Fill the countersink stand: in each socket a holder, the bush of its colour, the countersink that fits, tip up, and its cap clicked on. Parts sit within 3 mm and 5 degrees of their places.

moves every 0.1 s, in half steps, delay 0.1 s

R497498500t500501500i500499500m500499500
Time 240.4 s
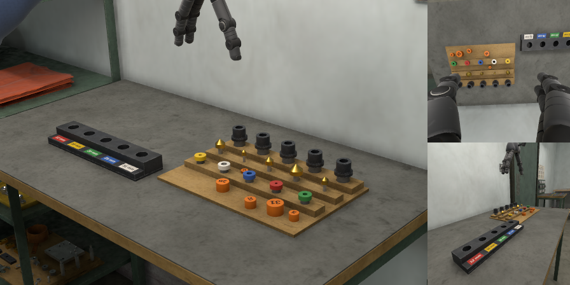C523 R492606635500600500436500577152t500408677i515590678m485590678e472501527

R498496503t500509500i500491500m500491500
R499496504t500512500i500488500m500488500
R503496515500498500500t500511500i500489500m500489500
R509494527t500509499i500490499m500490499
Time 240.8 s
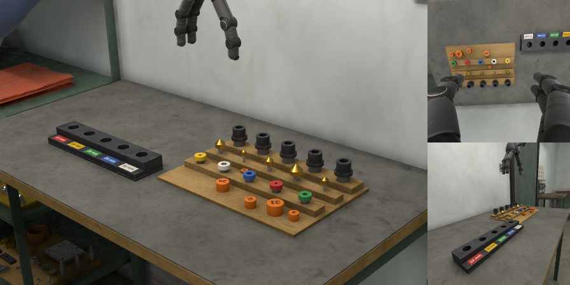C523 R492606635500600500436500577139t500418677i515580679m485580679e472501528

R518496549502496501500t500507500i500489500m500489500
R527498566503494502500t500506500i500489500m500489500
R535508582504492501500t500506500i500489500m500489500e506512578
R540518589504492501500t500507500i500489500m500489500e507518586
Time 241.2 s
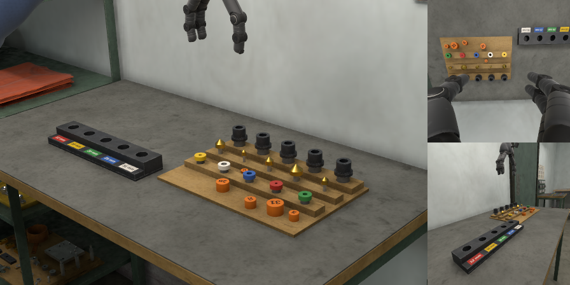C523 R497606647498600501434498575118t500427677i515567678m485567678e472502537

R537532586504492501500t500507500i500489500m500489500e511530587
R535548580504492501500t500508500i500489500m500489500
R527558564504494498500t500508500i500489500m500489500
R519562545504496498500t500509500i500488500m500488500
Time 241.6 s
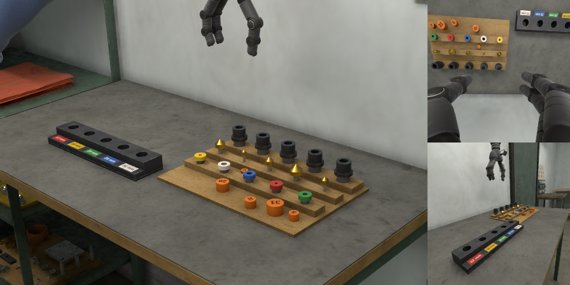C523 R506615664496600502429496571096t500436677i515555678m485555678e474507556

R509564525t500509500i500488500m500488500e541562522
R503564510t500509500i500488500m500488500e545564507
R499562502t500509500i500489500m500489500
R496562502t500510500i500495500m500495500
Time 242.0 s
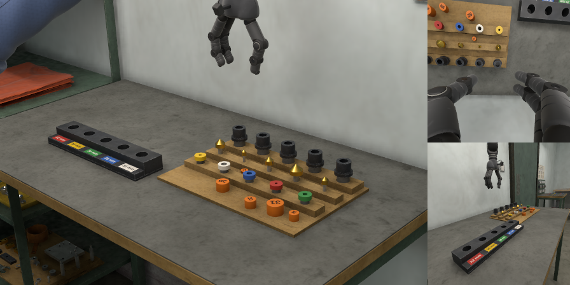C523 R508629669496600503428495570072t500446677i515541678m485541678e480517561

R496564502t500511500i500496500m500496500
R497564500t500512500
R497564500t500503499i500495499m500495499
R496562499t500512497i500489497m500489497e532562502
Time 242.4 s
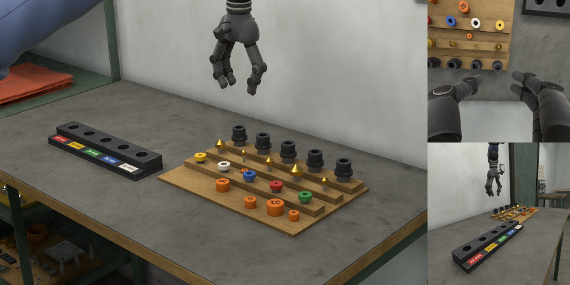C523 R508643670497600503428495570054t500459677i515536678m485536678e485525562

R496562499t500504499i500498499m500498499
R498560499t500513498i500494499m500494499
R497552500t500499501i500506501m500506501
R497542500i500505501m500505501
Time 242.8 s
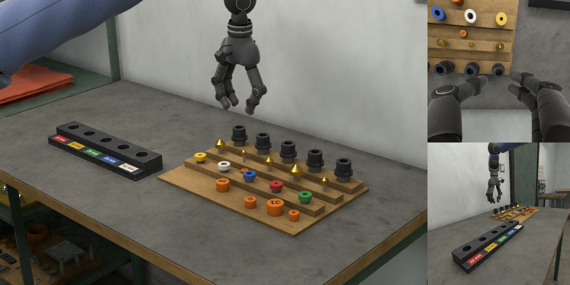C523 R508656669497600503428495570039t500468675i515529677m485529677e490536563

R496526499
R497512500
hold
hold
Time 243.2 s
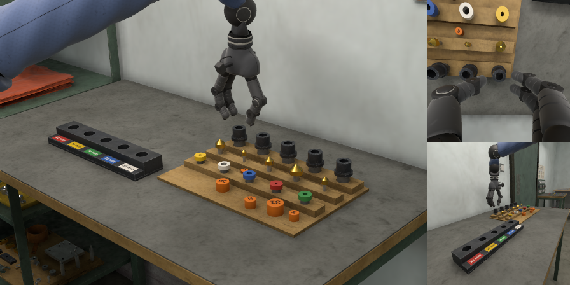C523 R508662669497600504428495570048t500464676i515535678m485535678e492540563

hold
R497498500
hold
R496496499
R494494501
R494496501
hold
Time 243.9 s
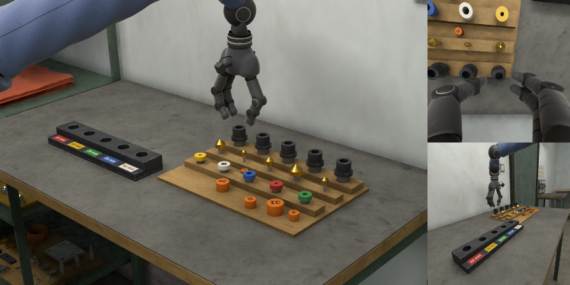C523 R508662669497600504428495570048t500464676i515535678m485535678e492540563

hold
hold
R496506499t500504500i500496500m500496500
R496516499
R497528500i500496500m500496500
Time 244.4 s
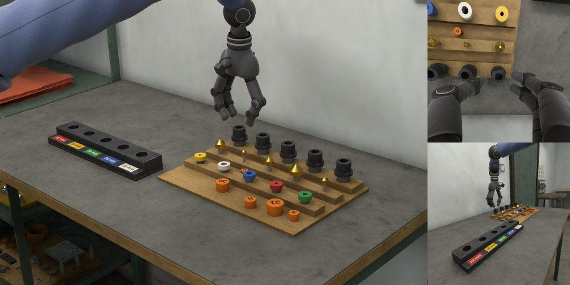C523 R508663669497600504428495570045t500466676i515533678m485533678e492540563

R497532500t500504500i500496500m500496500
R497528500t500504500i500496500m500496500e505518509
R497520500i500496500m500496500e504512508
R496510499t500504500i500496500m500496500
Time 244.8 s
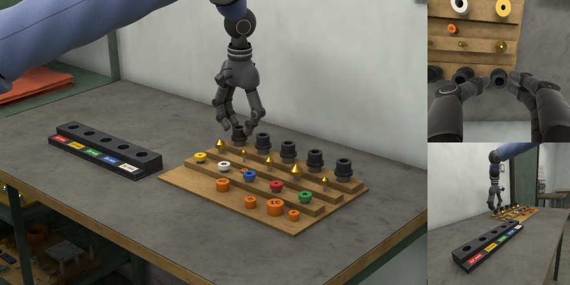C523 R508670669497600503428495570035t500470676i515529678m485529678e493544564

R496504499t500504500i500496500m500496500
Ri500496500m500496500
Rt500500501i500496500m500496500
Rt500498500i500496500m500496500
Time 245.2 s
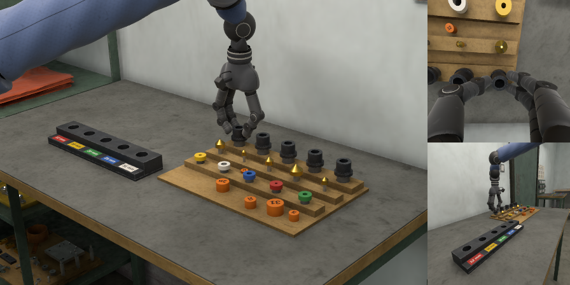C523 R508671669497600504428495570028t500474676i515524678m485525678e494544565

Ri500496500m500501500
Ri500496500
Ri500501500m500500501
Rt500509498i500495498m500493498
Rt500514496i500491497m500488497
hold
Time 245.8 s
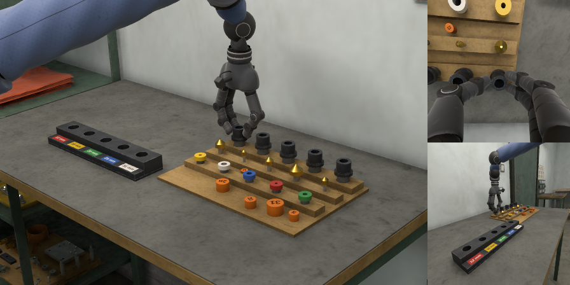C523 R507671669497600504428495570027t500473676i515521678m485524678e494544565

Rt500514495i500489497m500487496
Rt500517494i500488496m500485495
Rt500519493i500487495m500484494
Rt500520492i500486495m500482494
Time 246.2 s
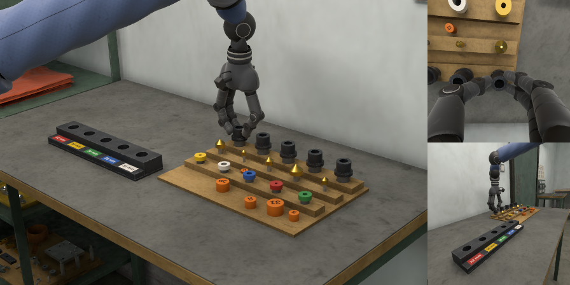C523 R507671669497600504428495570022t500475676i515519677m485522678e494545565

Rt500521492i500485495
Rm500481493
Rt500522491i500485494
Rm500480493
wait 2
R497490500
R497482500
R494466501t500523490i500484494m500479492
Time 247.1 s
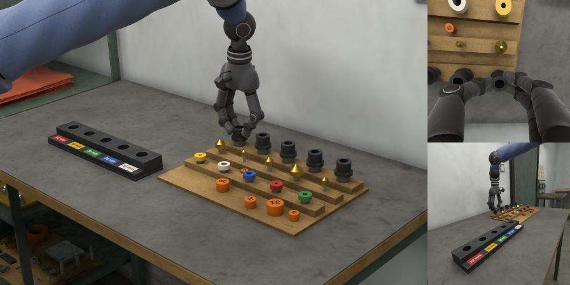C523 R508671669497600504428495570021t500476676i515518677m485522678e494544565

R490450503t500526489i500482493m500477491
R478436506t500527487i500481492m500476490
R463436509e485470503
R443452514e486476512
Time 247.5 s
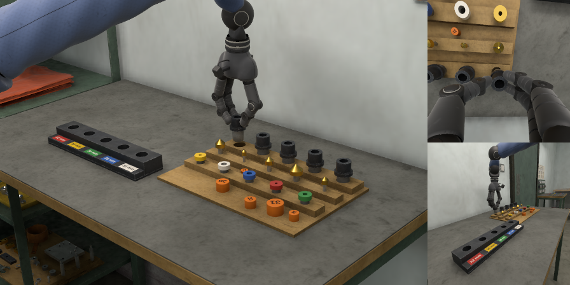C523 R506662670497600504428495570021t500476676i515517677m485522678e492540563

R427472519e488486519
R410484524e490494525
R398492527499498502500e491498528
R395496528e490500535
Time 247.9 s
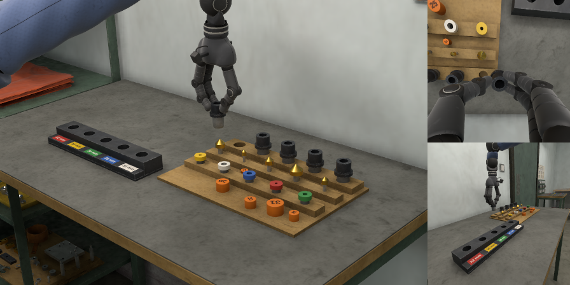C523 R492656674497600504428495570021t500476675i515518677m485522678e489535566

R395496528e489500537
R395496528e487502540
R394496527e485502542
R392496528e483502545
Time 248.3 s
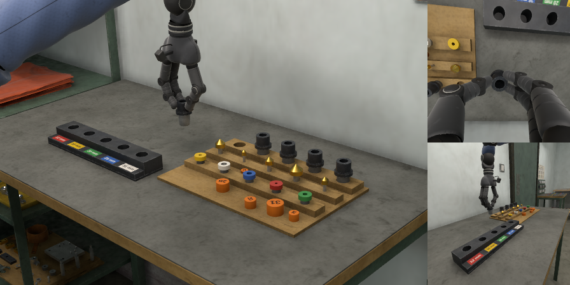C523 R470656680497600503428496569021t500476675i515518677m485522678e486534574

R392494528e481502548
R395496528e479502550
R395496528e477502553
R392496528e474502556
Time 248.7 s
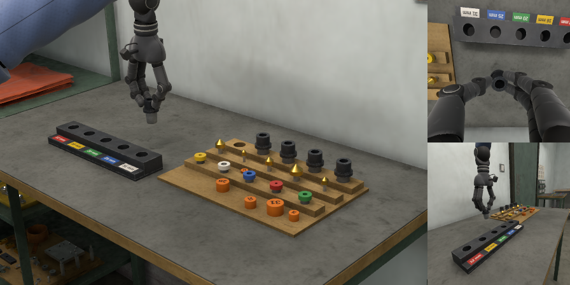C523 R448656686497600503428496569021t500476675i515518677m485522678e481533584

R395496528e472504556
R392496528e468504558
R394496527e465504559
R395494528e464504560
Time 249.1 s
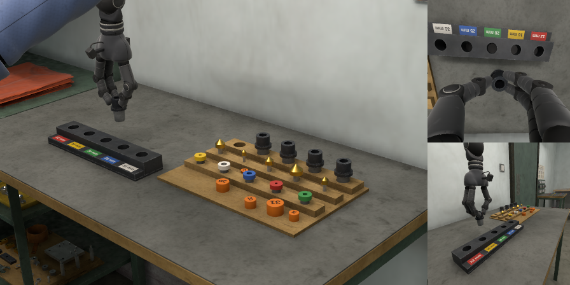C523 R426656692497600503428496569021t500477675i515518677m485522678e474533597

R398496528e462506559
R405498525e463506555
R419498521e466506547
R437496517e475506536
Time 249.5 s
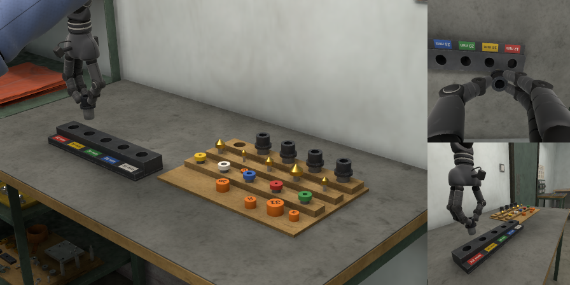C523 R405656697497600503428496569021t500477675i515518677m485522678e466533610

R456500511e483508525
R475504506e492508514
R488506503
R494508501
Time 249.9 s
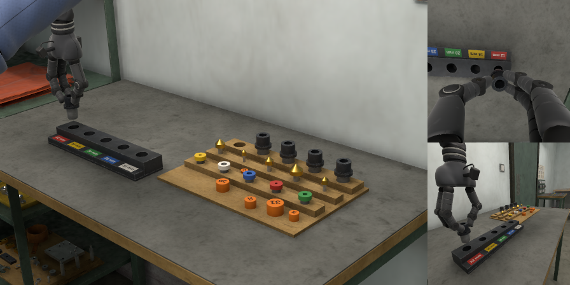C523 R395657700497600503428495569021t500477675i515518677m485522678e461534616

R496508499
R497504500
R497500500
hold
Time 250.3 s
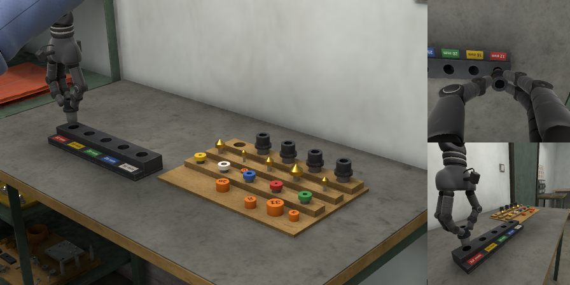C523 R395659700497600503428495569021t500477675i515518677m485522678e461535617

hold
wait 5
R497498500
hold
hold
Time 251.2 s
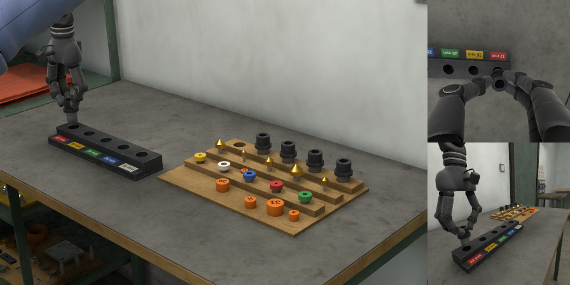C523 R395659700497600503428495569021t500477675i515518677m485522678e461536617

hold
R496502499t500526489m500475490
R496508499
R497512500
R499512502
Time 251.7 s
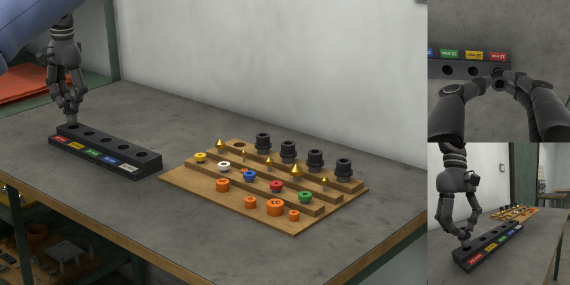C523 R395660700496600503428495569021t500476675i515518677m485522678e461536617

R497508500
R498506499
R498504499
R497504500
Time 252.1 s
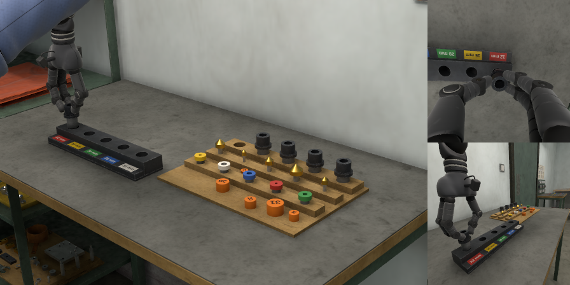C523 R395663700496600503428495569021t500476675i515517677m485522678e462538618

hold
R497498500
hold
hold
R497502498503500500500
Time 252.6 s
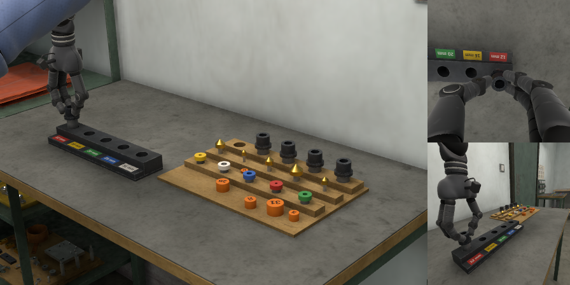C523 R395664700497600503428495569021t500476675i515517677m485522678e462539618

R497510498
R498518499503500500500
R497522498503500500500e509516502
R497520498e506514502
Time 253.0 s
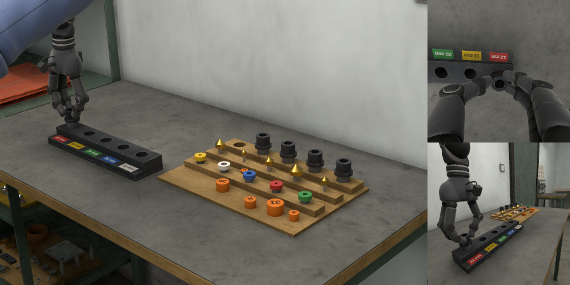C523 R395667700497600505428494569021t500476675i515517677m485522678e463541618

R497514500e506514502
R497506500e504510501
Re503504500
hold
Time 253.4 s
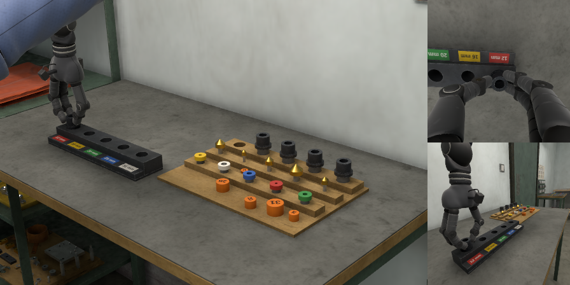C523 R395671700497600506428493569021t500476675i515517677m485522678e464543619

hold
R497500500t500514495i500491497m500487495
Rt500499500i500499500m500499500
Rt500498500i500501500m500501500
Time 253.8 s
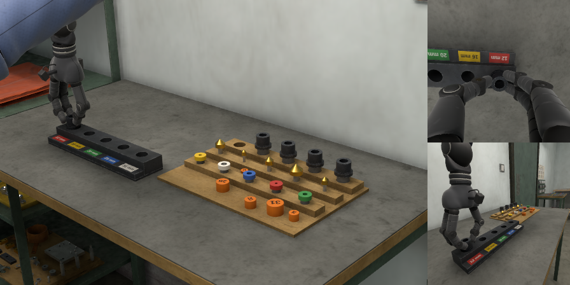C523 R395671700497600506428493569021t500476676i515518677m485522678e464543619

R497498500t500498500i500503500m500503500
R497492500t500497500i500504500m500504500
R497486500t500492500i500512500m500509500
R497472500t500487500i500516500m500510499
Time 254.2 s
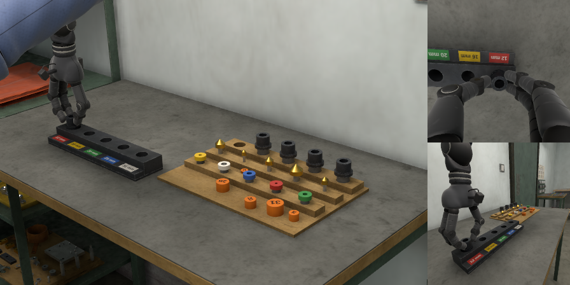C523 R395670700497600506428493569029t500472676i515521677m485526678e463543619

R498460499t500492501i500513501m500508500e500476487
R501458498i500507501e499474484
R508468496i500502500e505484484
R525482491t500501500e515492477
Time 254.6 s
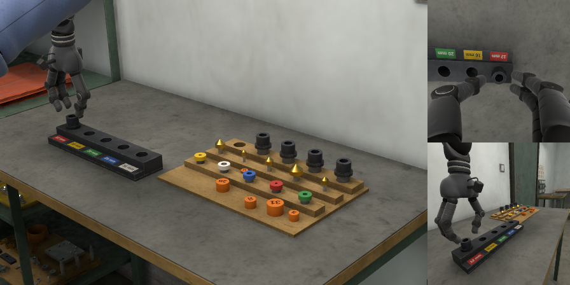C523 R395663700497600506428493569050t500463677i515535678m485535678e463538617

R542492485e527498468
R563498478e536502457
R579500473e544504446
R590498468e546502437
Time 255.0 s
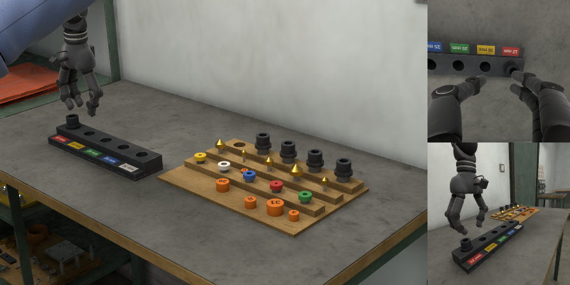C523 R406662696496600506428493569049t500463677i515535678m485535678e468537610

R598498464e547502433
R601498464e542500432
R600498466
R600498466498500499500
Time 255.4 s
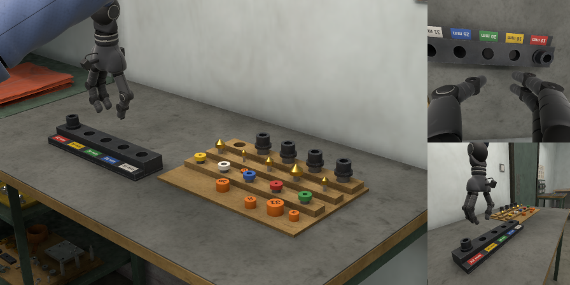C523 R428662688496600506428493569049t500463677i515535678m485535678e477537595

R600498466
R601498464e528504441
R601496464e525502441
R601496464498500499500e523502444
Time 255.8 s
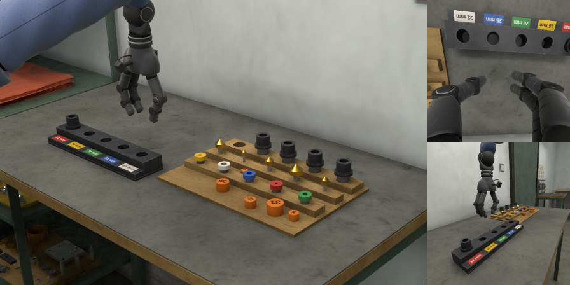C523 R449662681496600505428493569049t500463677i515535678m485535678e485538581

R601496464e520504447
R602498465e519506449
R601498464e518508453
R600498466e515508458
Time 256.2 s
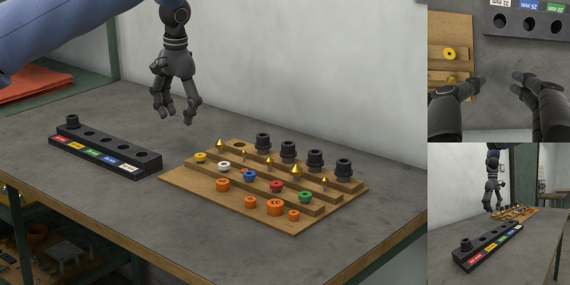C523 R471662673496600505428493569049t500463677i515535678m485535678e490538569

R600498466e512508464
R601496464498502499500e512508464
R601494464e512508469
R598496464e510508475
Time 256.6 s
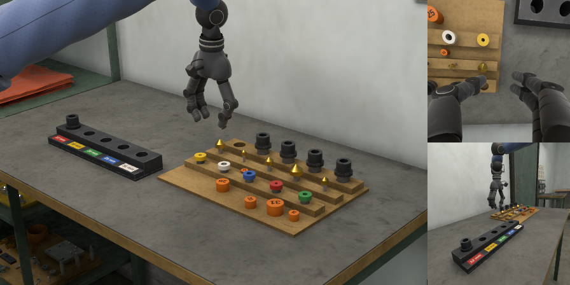C523 R493662666495600504428494569049t500463677i515535678m485535678e492539559

R595498465500500497500
R590496468
R579498473
R559498480
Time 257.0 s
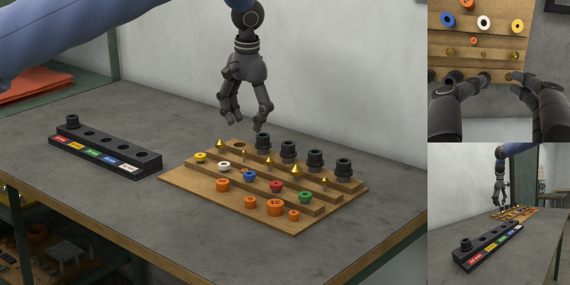C523 R514662658496600504428494569049t500463677i515535678m485535678e494540553

R541500486e507518498
R522500491e509524502
R508502496e510528503
R501506498498500499500e508522506
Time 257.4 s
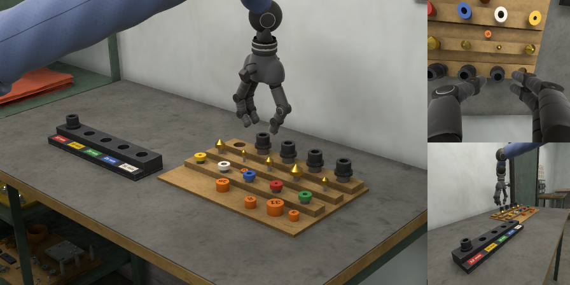C523 R522662656496600504428494569049t500463677i515535678m485535678e496543551

R497506500
hold
R497498500
hold
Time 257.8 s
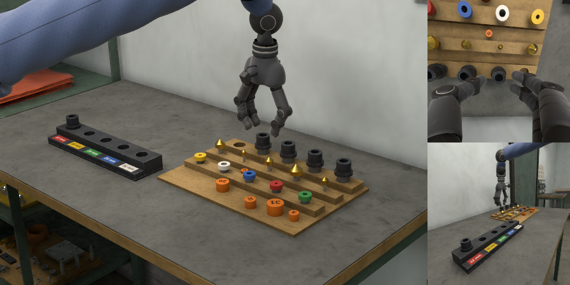C523 R522664655496600504428495569049t500463677i515535678m485535678e497545551

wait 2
R497506500t500505500i500496500m500494500
R497514500
R498522499t500505500i500496500
R498524499t500505500i500496500m500494500
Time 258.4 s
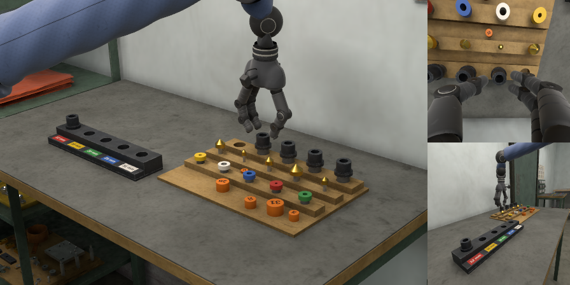C523 R522666655496600503428495569041t500467677i515532678m485530678e497546551

R497520500t500505500i500496500m500494500
R497514500t500505500i500496500m500494500
R497506500t500505500i500496501m500494500
R496502499t500505500i500496500m500499499
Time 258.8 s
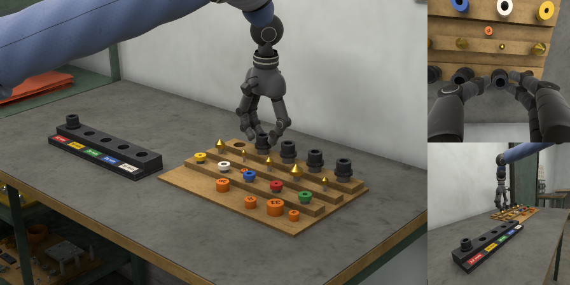C523 R522671655496600503428495569031t500473677i515528678m485525679e498549552

Rt500505500i500495500
Rt500499500i500495500
Rt500499500i500495500
Rt500511496i500493498m500492498
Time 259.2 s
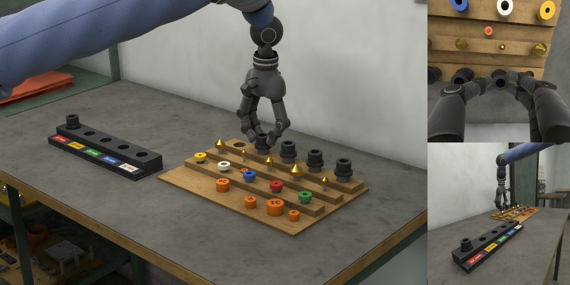C523 R522671655496600504428495569027t500475677i515524678m485525678e498549552

R497496500t500523491i500487495m500484495
R497492500t500523491i500487495m500484495
R497484500i500487495m500483495
R494464501t500522491i500485494m500482494
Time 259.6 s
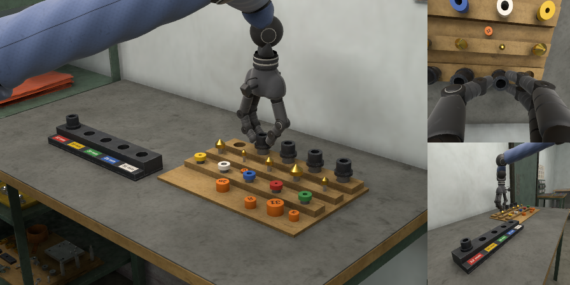C523 R522671655496600503428495569022t500478676i515522678m485524678e498549552

R490446503t500524489i500483493m500479492
R478430506t500527487i500481492m500477491e489468501
R463430509t500528487i500480492m500476491e485462503
R441442518
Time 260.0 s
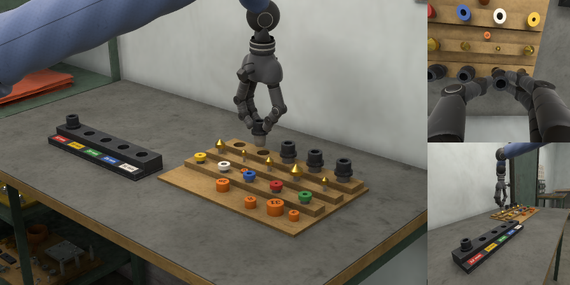C523 R520660656496600504428495569022t500478676i515521677m485524678e497544550

R423460521
R409478526
R401490527
R394496529e494496528
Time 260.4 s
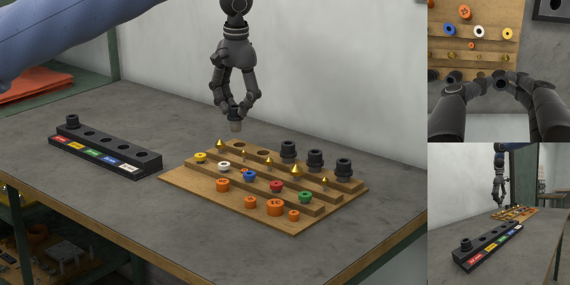C523 R503654661497600504428495569021t500479676i515521677m485524678e494539552

R393494531e491494531
R391494530e490496535
R392496528e492500537
R392496528e491500541
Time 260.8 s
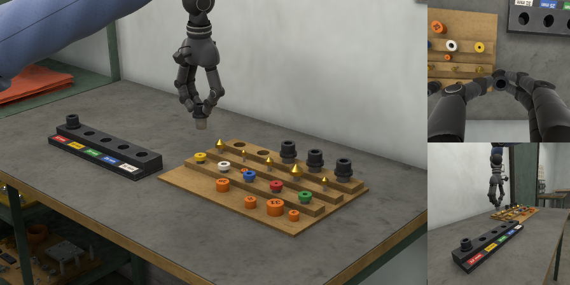C523 R481654667497600503428495569021t500479676i515521677m485524678e492537558

R394496529e490500543
R394496529e488502549
R394496529e485502549
R394496529e483502552
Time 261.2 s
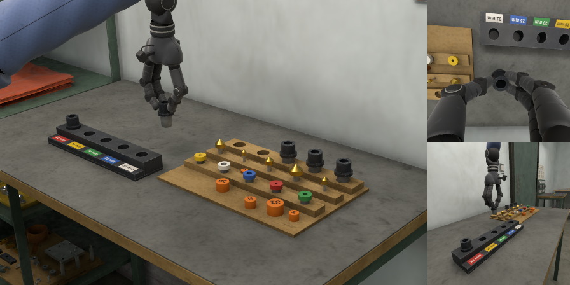C523 R459654673497600503428495569021t500479676i515521677m485524678e489536568

R394496529e480502555
R394494529e478500559
R391496530e475502562
R395496528e472502562
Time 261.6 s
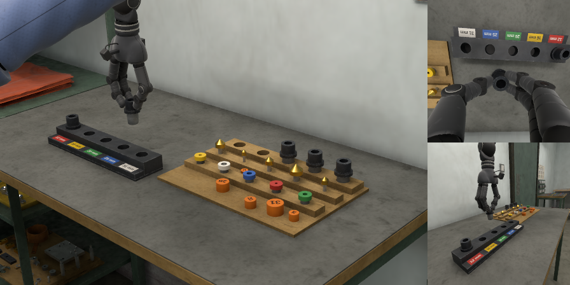C523 R437654680497600503428496569021t500479676i515521677m485524678e484535581

R397496529e470502562
R405496525e470502558
R417496522e474504550
R435498516e480506540
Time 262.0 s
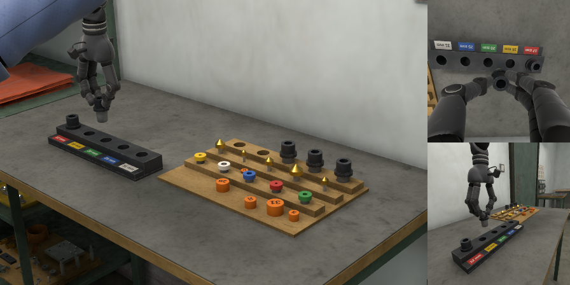C523 R417654685497600503428496569021t500479676i515521677m485524678e477535594

R453504512e485508529
R474512508
R488520503
R494522501
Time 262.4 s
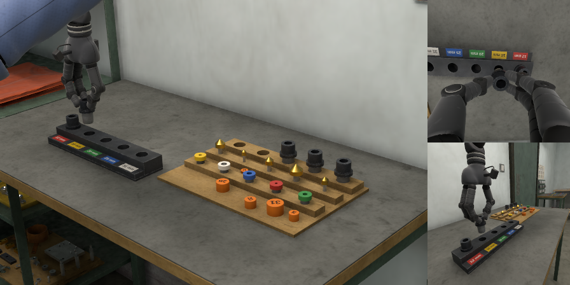C523 R409656688497600503428495569021t500479676i515521677m485524678e473535601

R497522500
R497514500
R497504500
R497498500
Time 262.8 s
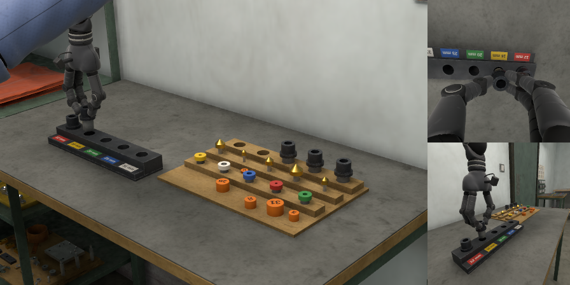C523 R409661688496600503428495569021t500479676i515521677m485524678e474539603

hold
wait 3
R497500500
R497504500
R497506500
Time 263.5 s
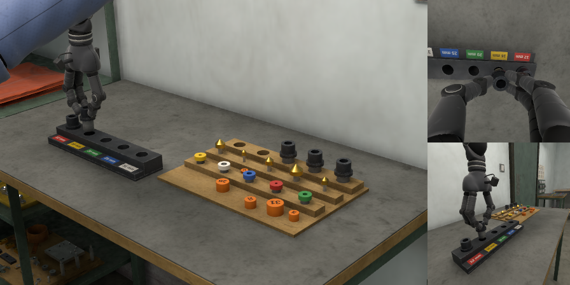C523 R409661688496600504428495569021t500479676i515521677m485524678e474539603

R497506500m500475490
R496506499
R496504499
R497504500
